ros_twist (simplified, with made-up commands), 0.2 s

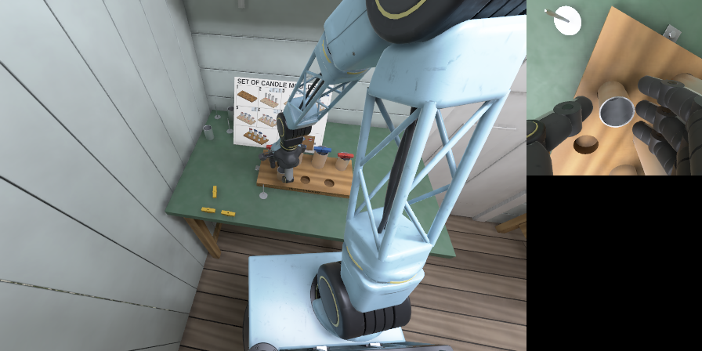R 528 98 49, 13 3 -99, 97 19 14, 50, tips 0 -37 176, 30 35 178, 0 36 178, -30 35 178. Base. Camera 14 200 745, 58 -3 -82, -5 -100 0

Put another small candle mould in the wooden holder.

twist: {linear: {x: 0.032, y: 0.067, z: 0.120}, angular: {x: 0.02, y: 0.00, z: 0.02}}
gripper: {position: 0.055}
thumb: {thumb_x: 0.000, thumb_y: -0.014, thumb_z: 0.000}
index: {index_x: 0.000, index_y: 0.014, index_z: 0.000}
middle: {middle_x: 0.000, middle_y: 0.013, middle_z: 0.000}
ring: {ring_x: 0.000, ring_y: 0.017, ring_z: 0.000}
cmd_vel: {linear: {x: 0.000, y: 0.000}, angular: {z: 0.00}}
